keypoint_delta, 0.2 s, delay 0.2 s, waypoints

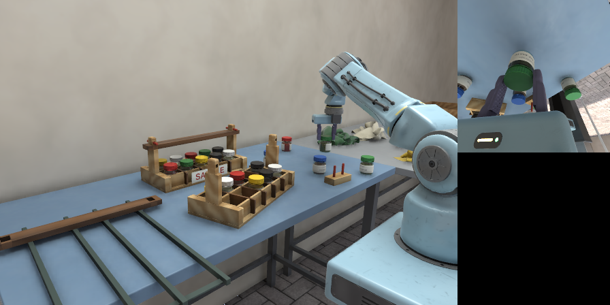R 401 277 1258, 0 100 -1, 100 0 2, 44. Base. Camera 383, 0 26 97, 100 0 0

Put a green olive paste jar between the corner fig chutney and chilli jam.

R431439438512500515489500484 B500501500
